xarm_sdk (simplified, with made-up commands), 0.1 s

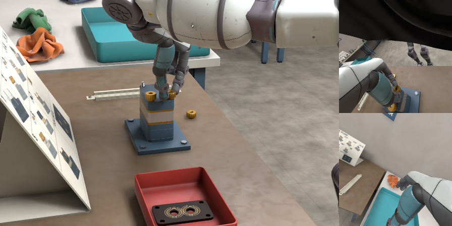R 546 -429 444, 0 0 -100, 100 0 0, 119, tips 21 -14 152, 30 130 154, 6 130 155. L 680 197 133, 2 -1 -100, 67 74 1, 9, tips 22 -37 153, 24 -77 154, 9 -55 79. Camera 837 1342 585, -12 -91 -40, -99 13 1
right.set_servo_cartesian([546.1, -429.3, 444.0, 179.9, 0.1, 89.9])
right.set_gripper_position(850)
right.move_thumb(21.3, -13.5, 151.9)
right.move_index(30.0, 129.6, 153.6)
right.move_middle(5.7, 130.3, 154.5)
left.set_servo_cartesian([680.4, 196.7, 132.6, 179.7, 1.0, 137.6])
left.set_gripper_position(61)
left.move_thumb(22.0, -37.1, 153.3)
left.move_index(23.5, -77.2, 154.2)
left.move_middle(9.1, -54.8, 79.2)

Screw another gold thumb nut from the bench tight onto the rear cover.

right.set_servo_cartesian([545.1, -429.2, 444.5, 179.8, -0.1, 89.9])
left.set_servo_cartesian([678.0, 194.8, 133.6, 179.7, 0.0, 129.5])
left.set_gripper_position(56)
left.move_thumb(21.8, -38.2, 153.1)
left.move_index(23.5, -78.4, 154.2)
left.move_middle(9.1, -53.8, 80.2)
